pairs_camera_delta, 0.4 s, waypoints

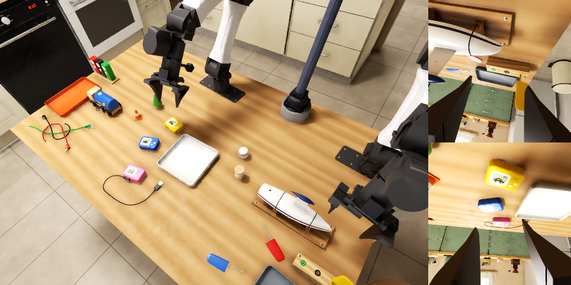R -150 -137 856, -26 89 36, 94 32 -12, 61. L 298 177 576, -39 78 49, 70 60 -39, 75. Camera 711, -8 -59 -80

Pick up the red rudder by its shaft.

R: position x=+24 y=+20 z=-16 rotation rx=+0.0 ry=-2.7 rz=-5.4 grip=-40
